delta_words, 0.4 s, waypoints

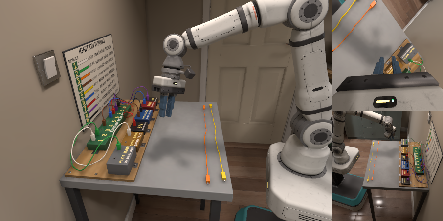R -15 339 638, -18 94 -29, -70 -33 -63, 22. Base. Camera 1350, -2 46 89, 100 4 0

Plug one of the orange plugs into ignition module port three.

R right 66 down 24 near 40 tipnear 20 cw 17 tipright 15 B500500500
